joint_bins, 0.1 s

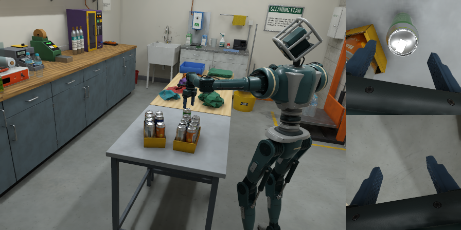R joints 94 57 -99 113 -90 85 -73, 417 -243 1033, 0 0 -100, 78 62 0, 68. L joints 77 69 -83 86 -94 84 42, 466 443 995, 0 0 -100, 42 -91 0, 80. Torso joints 486. Base. Camera -1067 1372 1659, 82 -43 -39, -44 -90 7

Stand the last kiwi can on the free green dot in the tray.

128 128 128 128 128 128 128 158 123 126 127 123 127 122 125 186 128 128 128 128
